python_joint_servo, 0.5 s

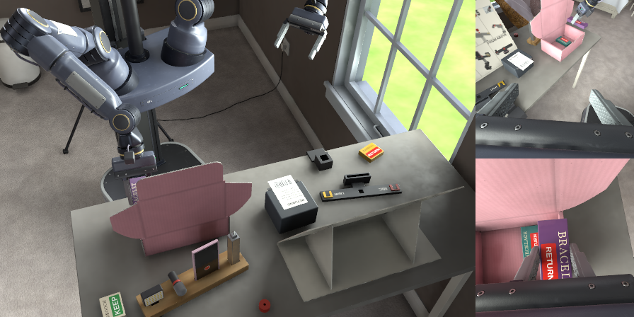R joints 34 38 32 102 95 -40 73, 555 -328 147, 43 -18 -88, -38 -92 0, 45. L joints 28 19 0 89 38 77 64, 478 286 332, 26 -78 -56, -95 -30 -3, 110. Torso joints 547. Base. Camera 1376 -652 1179, -54 43 -72, 62 79 1
right.servo_j([0.595, 0.662, 0.565, 1.788, 1.661, -0.700, 1.269])
right.gripper.move(0.045)
left.servo_j([0.493, 0.334, -0.008, 1.558, 0.669, 1.346, 1.115])
left.gripper.move(0.110)
torso.move(0.547)
base.move(0.000, 0.000, 0.000)

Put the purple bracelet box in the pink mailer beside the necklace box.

right.servo_j([0.363, 0.858, 0.574, 1.635, 1.607, -0.842, 1.398])
right.gripper.move(0.039)
left.servo_j([0.494, 0.334, -0.008, 1.559, 0.669, 1.345, 1.112])
torso.move(0.548)
